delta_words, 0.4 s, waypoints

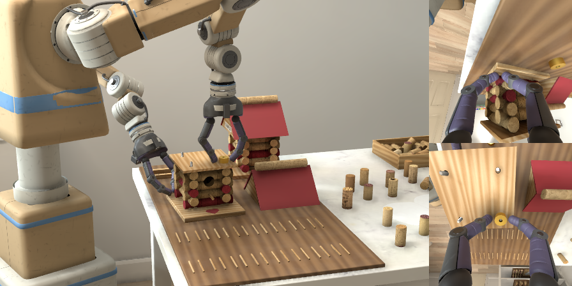R 16 516 1610, 0 100 0, 98 0 22, 29, tips 0 -23 146, 0 22 147. L -116 622 1678, 46 76 -45, 71 -1 71, 4, tips 0 10 146, 0 -10 147. Base. Camera 658, 0 29 96, 100 1 0

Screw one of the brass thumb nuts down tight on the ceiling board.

R right 1 up 1 cw 1 close 12t500507500i500494500 L left 1 down 6 tipaway 0 open 1t500502501i500501500 B500500500
